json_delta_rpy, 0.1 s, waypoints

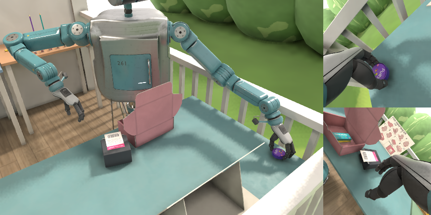R 349 -249 937, 0 0 -100, 57 82 0, 66, tips 15 6 125, 21 87 126, 4 88 126. L 461 668 783, 0 -1 -100, -81 -59 1, 51, tips 15 -15 124, 21 -80 125, 4 -81 125. Base. Camera 1358 136 1628, -84 1 -55, 2 100 -2

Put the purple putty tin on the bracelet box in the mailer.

{"right": {"position": {"x": 0.1, "y": 0.0, "z": 0.2}, "grip": 0.70, "thumb": {"thumb_x": 0.0, "thumb_y": -1.0, "thumb_z": 0.0}, "index": {"index_x": 0.0, "index_y": 0.2, "index_z": 0.0}, "middle": {"middle_x": 0.0, "middle_y": 0.2, "middle_z": 0.0}}, "left": {"position": {"x": -0.2, "y": 0.2, "z": 47.6}, "rotation": {"roll": 0.1, "pitch": -0.1, "yaw": 0.0}, "grip": 0.38, "thumb": {"thumb_x": 1.1, "thumb_y": -18.4, "thumb_z": -3.1}, "index": {"index_x": -0.8, "index_y": 11.7, "index_z": -1.8}, "middle": {"middle_x": 0.4, "middle_y": 6.6, "middle_z": -1.2}}, "base": {"forward": 0.4, "left": 0.2, "turn_left": 0.0}}
